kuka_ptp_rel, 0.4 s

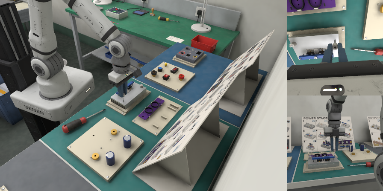R joints 0 8 123 0 49 14, 453 1 93, -1 0 -100, -24 -97 0, 13. Torso joints 418. Camera 790 -610 671, -28 71 -65, 92 39 3

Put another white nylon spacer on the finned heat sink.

PTP_REL {A1 -0.01, A2 0.58, A3 0.47, A4 0.00, A5 -1.04, A6 0.00}
GRIP(8.8)
